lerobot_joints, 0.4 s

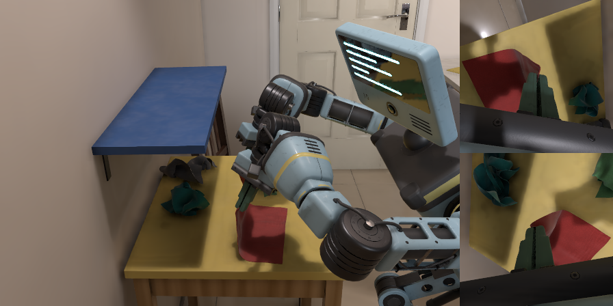R joints 145 23 -78 93 -99 99 -52, 612 -83 141, 41 1 -91, -79 -50 -36, 2. L joints 145 27 -77 95 81 -99 125, 614 115 141, 41 0 -91, 78 -51 35, 2. Torso joints 175. Base. Camera 563 1013 715, 7 -90 -44, -100 -6 -5
{"right_j1.pos": 145.2, "right_j2.pos": 23.1, "right_j3.pos": -77.5, "right_j4.pos": 92.8, "right_j5.pos": -98.6, "right_j6.pos": 98.6, "right_j7.pos": -52.3, "right_grip.pos": 2, "left_j1.pos": 144.6, "left_j2.pos": 27.4, "left_j3.pos": -76.8, "left_j4.pos": 95.0, "left_j5.pos": 81.3, "left_j6.pos": -99.3, "left_j7.pos": 125.1, "left_grip.pos": 2, "t1.pos": 175.1, "forward.pos": 0.0, "left.pos": 0.0, "turn_left.pos": 0.0}

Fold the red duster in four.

{"right_j1.pos": 142.5, "right_j2.pos": 21.4, "right_j3.pos": -80.6, "right_j4.pos": 85.8, "right_j5.pos": -101.1, "right_j6.pos": 93.6, "right_j7.pos": -56.4, "right_grip.pos": 3, "left_j1.pos": 141.0, "left_j2.pos": 25.5, "left_j3.pos": -78.6, "left_j4.pos": 88.2, "left_j5.pos": 77.5, "left_j6.pos": -95.1, "left_j7.pos": 121.0, "left_grip.pos": 3, "t1.pos": 175.9, "forward.pos": 0.0, "left.pos": 0.1, "turn_left.pos": 0.0}
